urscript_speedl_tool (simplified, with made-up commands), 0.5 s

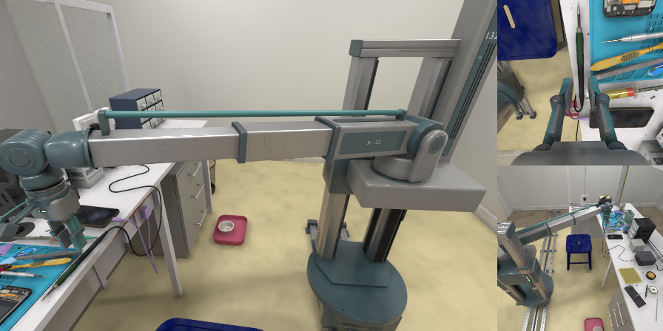R -405 411 396, 0 100 0, -99 0 15, 24. Base. Camera 476, 0 47 88, 100 0 0

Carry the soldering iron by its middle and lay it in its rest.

speedl(in_tool([0.004, -0.004, 0.069, 0.00, 0.00, 0.00]), a=5)
rq_move(202)
set_base([0.000, 0.000, 0.000])
